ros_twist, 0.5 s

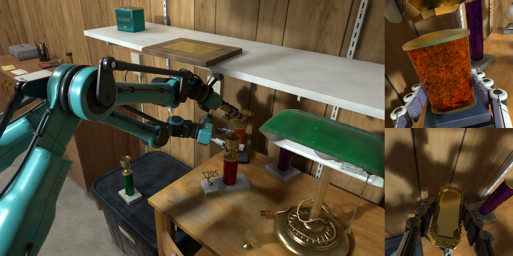R 859 -57 189, 73 -36 -58, -44 -90 0, 48. L 873 -68 69, 60 -77 -21, -79 -62 0, 72. Camera 63 -593 658, 63 60 -49, 69 -72 0

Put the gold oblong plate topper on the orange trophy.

right_twist: {linear: {x: 0.004, y: -0.002, z: -0.008}, angular: {x: 0.00, y: 0.00, z: 0.00}}
right_gripper: {position: 0.034}
left_twist: {linear: {x: 0.000, y: 0.000, z: 0.000}, angular: {x: 0.00, y: 0.00, z: 0.00}}
left_gripper: {position: 0.062}
